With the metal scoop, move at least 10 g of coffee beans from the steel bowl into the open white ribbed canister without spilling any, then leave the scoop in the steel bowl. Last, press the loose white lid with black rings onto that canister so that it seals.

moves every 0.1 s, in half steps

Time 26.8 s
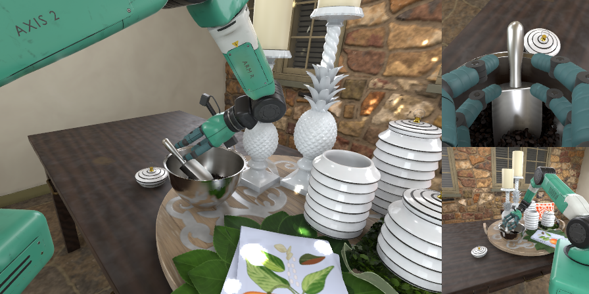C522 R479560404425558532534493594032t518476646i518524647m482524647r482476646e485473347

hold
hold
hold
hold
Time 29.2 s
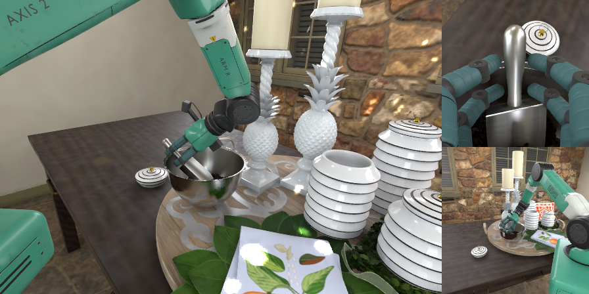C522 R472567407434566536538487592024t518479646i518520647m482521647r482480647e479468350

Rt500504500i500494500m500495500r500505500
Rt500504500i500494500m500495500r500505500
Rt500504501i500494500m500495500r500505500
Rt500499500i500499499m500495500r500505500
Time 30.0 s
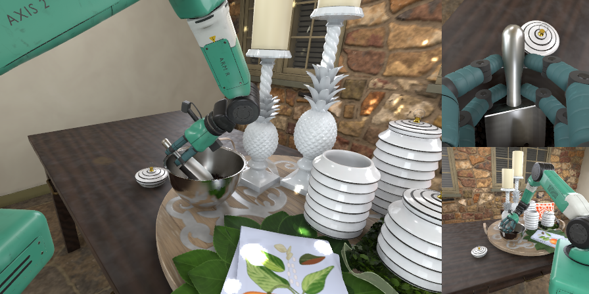C522 R472567407434566536538487592018t518482646i518516646m482512646r482484647e479468350

Rt500525489i500467483m500471482r500534482
Rt500525488i500465480m500468480r500536480
Rr500534480
Ri500465480
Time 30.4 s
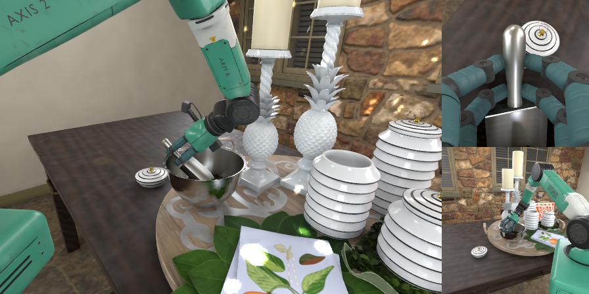C522 R472567407434565536538487592016t518484646i518515646m482511646r482486646e479468350

R502498498502500500500
R502496496504500500500
R502496494506502500500
R502494492508504502500
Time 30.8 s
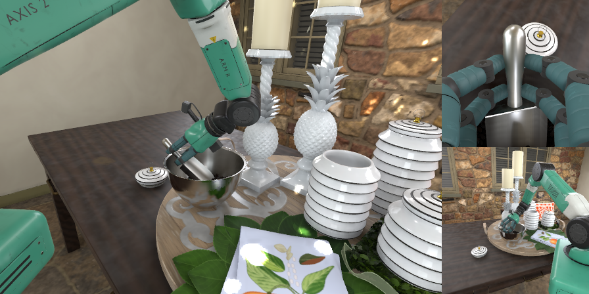C522 R472566406434564539539485591016t518484646i518515646m482511646r482486646e479468349

R504494490508504502500
R504492490508502502500
R504492492508502500500
R502494492508502502500
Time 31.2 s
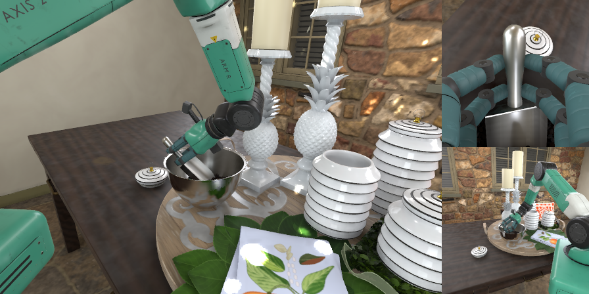C522 R473565405433560544541480589016t518484646i518515646m482511646r482486646e481467347

R502496494506502500500
R502498496
hold
hold
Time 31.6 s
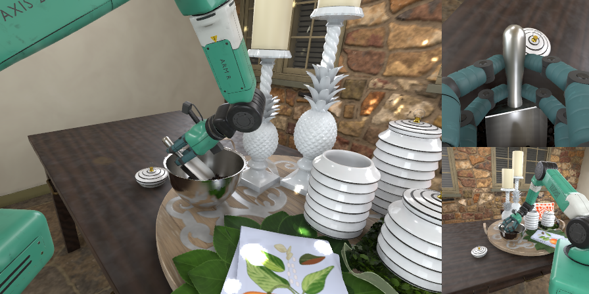C522 R473564404434559546541478588016t518484646i518515646m482511646r482486646e481466346

hold
hold
hold
hold
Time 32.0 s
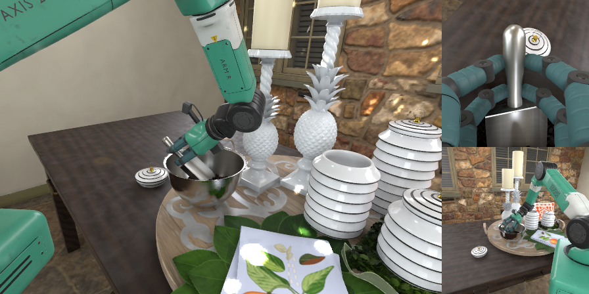C522 R473564404434559545541478589016t518484646i518515646m482511646r482486646e481466346

hold
hold
hold
hold
